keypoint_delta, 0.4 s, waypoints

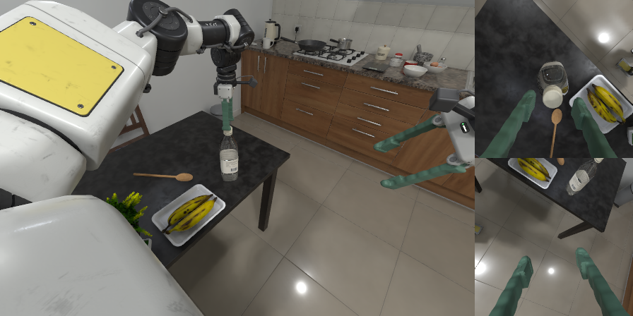R 319 297 323, -32 86 40, 11 -39 91, 70. L -37 431 716, 0 100 0, -15 0 -99, 59. Head 42 41. Camera 738, 0 66 76, 100 0 0

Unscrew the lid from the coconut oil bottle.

L501527501505501532495501466
